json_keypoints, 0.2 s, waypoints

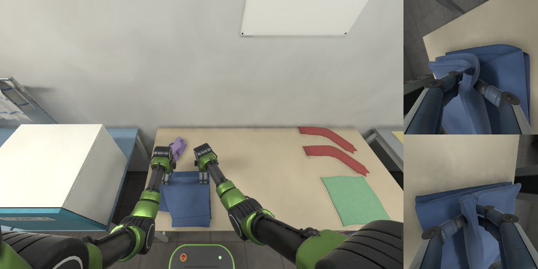R 490 -7 855, -47 -1 -88, -88 -1 47, 3, tips 0 -8 141, 12 12 146, -12 13 146. L 484 197 856, -45 14 -88, 84 -26 -47, 1, tips 0 8 141, 12 -10 145, -12 -10 145. Base. Head 0 52. Camera 110 1 1761, 62 0 -78, 0 -100 0
{"right": {"points": [546.5, -5.5, 961.3, 500.1, -6.6, 850.0, 479.9, -6.9, 860.8], "thumb": [0.0, -7.6, 141.3], "index": [11.5, 12.2, 145.6], "middle": [-11.5, 12.6, 146.0]}, "left": {"points": [537.9, 180.3, 961.2, 492.3, 194.4, 850.6, 474.9, 199.8, 860.5], "thumb": [0.0, 8.0, 141.3], "index": [11.5, -9.7, 145.1], "middle": [-11.5, -10.0, 144.7]}, "base": [0.0, 0.0, 0.000], "head": [0.001, 0.900]}

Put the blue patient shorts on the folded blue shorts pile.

{"right": {"points": [564.0, -6.0, 946.2, 515.8, -7.1, 835.9, 498.2, -7.4, 845.4], "thumb": [0.0, 11.7, 130.3], "index": [11.5, -6.9, 136.2], "middle": [-11.5, -8.8, 135.6]}, "left": {"points": [557.0, 180.2, 945.9, 509.9, 193.9, 835.9, 493.1, 199.0, 845.6], "thumb": [0.0, -12.0, 130.3], "index": [11.5, 9.2, 135.8], "middle": [-11.5, 8.2, 136.0]}, "base": [0.0, 0.1, 0.000], "head": [0.004, 0.901]}
